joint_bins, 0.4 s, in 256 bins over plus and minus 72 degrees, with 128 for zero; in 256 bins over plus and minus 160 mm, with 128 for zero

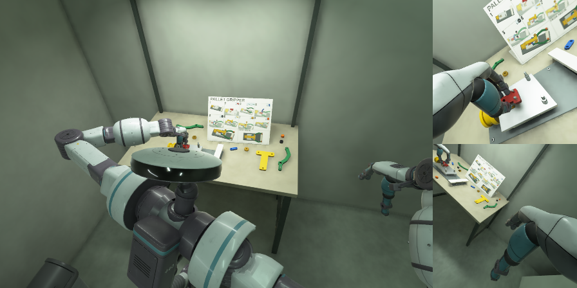R joints 114 93 -54 111 112 -83 -13, 528 -499 385, 0 0 -100, 81 59 1, 119, tips 21 -14 152, 30 130 154, 6 130 155. L joints 84 94 -64 129 52 -65 67, 576 484 93, 0 1 -100, -93 -36 0, 18, tips 21 -36 154, 34 -74 155, 9 -75 154. Torso joints 421. Base. Camera -159 -375 1075, 58 46 -67, 58 -81 -6

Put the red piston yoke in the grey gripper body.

128 128 128 128 128 128 128 255 128 128 128 128 128 128 128 128 128 127 128 127 127 126 130 135 6 128 128 128 128 128 128 128 128 128 128 128 128 128
